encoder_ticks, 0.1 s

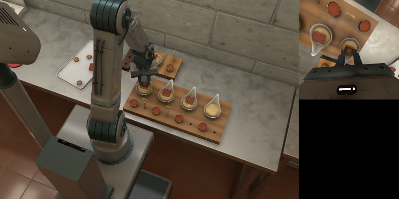R joints -11 21 -10 138 9 21 -38, 394 9 93, 1 0 -100, -50 86 -1, 24. Torso joints 555. Base. Camera -364 -349 1279, 49 22 -85, 39 -92 -1
1927,2283,1934,3619,2156,2289,1617,24,555,0,0,2048

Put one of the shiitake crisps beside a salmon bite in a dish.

1931,2292,1939,3620,2160,2279,1614,22,555,0,0,2048
